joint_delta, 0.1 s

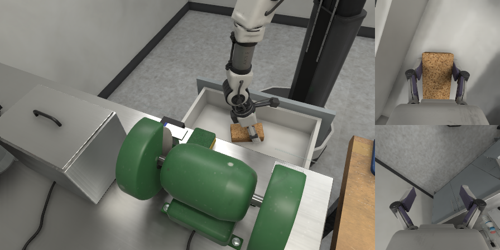R joints 146 0 98 0 -47 0, 564 -248 1178, 0 0 -100, 0 100 0, 96. L joints 95 14 87 -26 -27 -8, 443 372 784, -32 11 -94, 33 94 0, 61. Torso joints 783. Camera 755 841 1521, -11 -62 -78, -95 30 -11

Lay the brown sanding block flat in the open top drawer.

R500500499500500500500 L499498499493499509490
